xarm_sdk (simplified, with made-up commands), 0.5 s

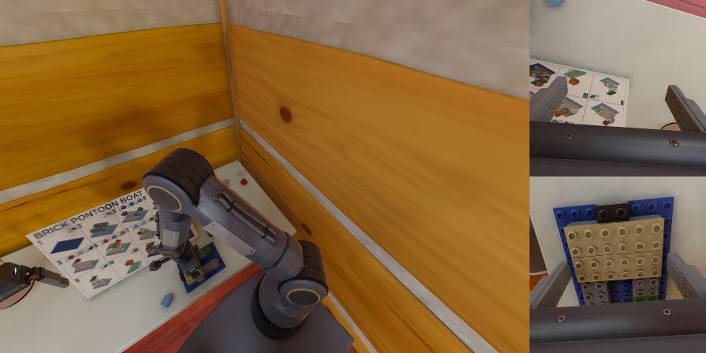R 376 1 779, 0 0 -100, 99 -12 0, 108. L 441 300 1031, 0 0 -100, 0 100 0, 110. Base. Camera 31 -53 1524, 50 -46 -73, -68 -74 0
right.set_servo_cartesian([375.6, 1.0, 778.6, 180.0, -0.2, 83.1])
right.set_gripper_position(831)
left.set_servo_cartesian([441.1, 299.6, 1031.3, 180.0, -0.1, 180.0])
left.set_gripper_position(850)
base.move(0.0, 0.0, 0.0)

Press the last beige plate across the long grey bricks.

right.set_servo_cartesian([391.6, -17.3, 811.2, 179.8, -0.3, 81.6])
left.set_servo_cartesian([441.0, 299.7, 1031.1, 180.0, -0.1, 180.0])
